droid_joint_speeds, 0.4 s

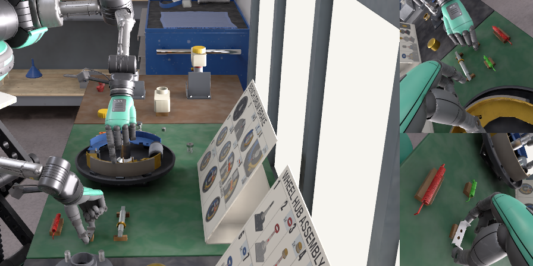R joints 61 35 -55 56 99 -79 -109, 573 -211 22, 24 8 -97, -36 93 -1, 28, tips 15 17 124, 15 77 125, 6 44 74, -10 40 66, -22 39 60. L joints 104 32 -111 94 98 -40 -6, 514 4 131, 0 6 -100, -44 90 5, 57, tips 15 3 124, 15 -94 126, 6 -44 74, -10 -40 66, -21 -39 59. Torso joints 272. Base. Camera 1338 -1214 800, -40 83 -39, 90 44 2

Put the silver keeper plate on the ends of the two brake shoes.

[0.00, -0.01, 0.00, -0.01, 0.00, 0.00, -0.01, 0.88, 0.003, 0.018, -0.003, 0.003, -0.020, -0.003, 0.000, 0.000, -0.007, 0.000, 0.000, -0.007, 0.002, 0.000, -0.005, 0.42, 0.45, -0.33, 0.42, -0.64, -0.04, 1.35, 0.60, 0.001, -0.016, 0.000, 0.000, 0.037, 0.000, 0.000, 0.000, 0.000, 0.000, 0.000, 0.000, 0.000, 0.000, 0.000, 0.000, 0.000, 0.000, 0.000]
